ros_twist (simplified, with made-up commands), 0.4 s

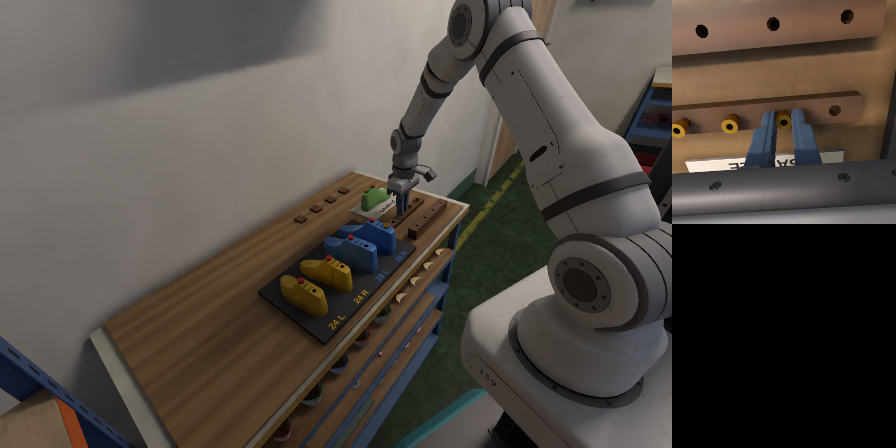R -68 -555 49, 0 0 -100, 94 35 0, 14. Base. Camera 462 78 589, -34 -74 -58, -88 47 -8

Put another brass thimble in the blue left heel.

twist: {linear: {x: 0.017, y: 0.009, z: 0.079}, angular: {x: 0.00, y: 0.00, z: 0.00}}
gripper: {position: 0.000}
cmd_vel: {linear: {x: 0.000, y: 0.000}, angular: {z: 0.000}}
